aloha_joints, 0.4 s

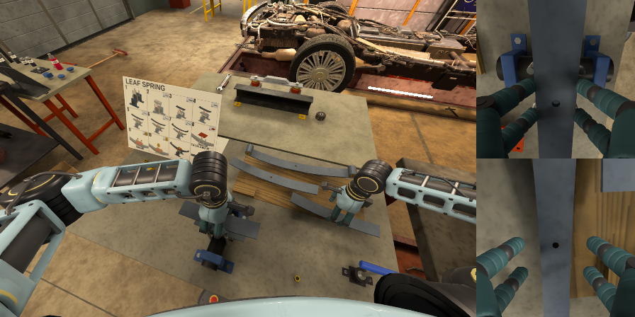R joints 40 86 -74 118 70 -63 67, 338 -373 59, 0 0 -100, 86 -52 0, 62, tips 19 -39 131, 19 40 131, -19 39 131, -19 -39 131. L joints 64 26 -82 124 -111 99 -109, 309 26 170, -1 0 -100, -92 40 1, 36, tips 19 26 130, 19 -26 131, -19 -26 131, -19 26 131. Torso joints 775. Base. Head -6 52. Camera 129 -9 664, 62 -6 -79, -10 -100 0
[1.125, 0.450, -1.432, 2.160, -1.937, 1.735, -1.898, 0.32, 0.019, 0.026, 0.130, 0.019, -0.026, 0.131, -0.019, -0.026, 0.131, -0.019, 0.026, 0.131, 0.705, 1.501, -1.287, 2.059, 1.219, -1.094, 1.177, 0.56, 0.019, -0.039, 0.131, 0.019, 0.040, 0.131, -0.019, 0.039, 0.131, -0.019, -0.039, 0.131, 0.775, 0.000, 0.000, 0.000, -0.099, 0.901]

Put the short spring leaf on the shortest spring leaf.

[1.125, 0.445, -1.444, 2.157, -1.950, 1.736, -1.902, 0.19, 0.019, 0.005, 0.123, 0.019, 0.008, 0.116, -0.019, 0.008, 0.116, -0.019, -0.007, 0.116, 0.704, 1.502, -1.287, 2.059, 1.219, -1.092, 1.177, 0.56, 0.019, -0.039, 0.131, 0.019, 0.039, 0.131, -0.019, 0.040, 0.131, -0.019, -0.040, 0.131, 0.775, 0.000, 0.000, 0.000, -0.101, 0.901]
